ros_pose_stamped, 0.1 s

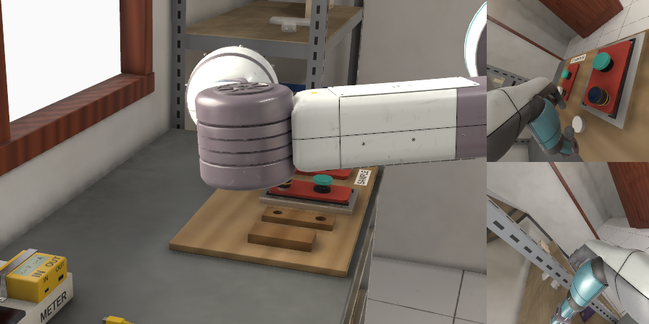R 467 -582 415, 65 -65 -39, -73 -67 -10, 119, tips 21 -14 152, 30 130 154, 6 130 155. L 587 -254 61, 30 -29 -91, 67 75 -2, 27, tips 24 -25 134, 25 -92 135, 9 -54 93. Camera 485 1124 535, 9 -94 -32, -99 -11 4
right_pose: {position: {x: 0.4668, y: -0.5819, z: 0.4150}, orientation: {x: 0.753, y: -0.359, z: 0.520, w: 0.184}}
right_gripper: {position: 0.1190}
right_thumb: {thumb_x: 0.0214, thumb_y: -0.0136, thumb_z: 0.1519}
right_index: {index_x: 0.0299, index_y: 0.1296, index_z: 0.1536}
right_middle: {middle_x: 0.0058, middle_y: 0.1303, middle_z: 0.1545}
left_pose: {position: {x: 0.5869, y: -0.2542, z: 0.0614}, orientation: {x: 0.347, y: 0.913, z: -0.084, w: 0.196}}
left_gripper: {position: 0.0273}
left_thumb: {thumb_x: 0.0239, thumb_y: -0.0253, thumb_z: 0.1336}
left_index: {index_x: 0.0245, index_y: -0.0916, index_z: 0.1351}
left_middle: {middle_x: 0.0089, middle_y: -0.0543, middle_z: 0.0928}

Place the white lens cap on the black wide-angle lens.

right_pose: {position: {x: 0.4668, y: -0.5820, z: 0.4148}, orientation: {x: 0.753, y: -0.358, z: 0.520, w: 0.184}}
right_thumb: {thumb_x: 0.0212, thumb_y: -0.0135, thumb_z: 0.1519}
right_middle: {middle_x: 0.0057, middle_y: 0.1302, middle_z: 0.1545}
left_pose: {position: {x: 0.5947, y: -0.2584, z: 0.0527}, orientation: {x: 0.338, y: 0.913, z: -0.081, w: 0.216}}
left_gripper: {position: 0.0271}
left_thumb: {thumb_x: 0.0244, thumb_y: -0.0250, thumb_z: 0.1338}
left_index: {index_x: 0.0244, index_y: -0.0922, index_z: 0.1350}
left_middle: {middle_x: 0.0089, middle_y: -0.0545, middle_z: 0.0922}
